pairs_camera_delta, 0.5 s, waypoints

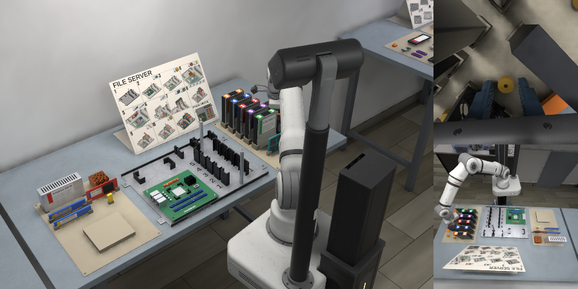R 240 -100 2120, 1 81 59, 8 -59 80, 34. Base. Camera 1208, -1 -80 -59

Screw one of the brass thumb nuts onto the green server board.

position x=+0 y=+6 z=+4 rotation rx=+0.1 ry=+0.0 rz=+0.0 grip=-32 | base forward=+0 left=+0 turn_left=+0.0
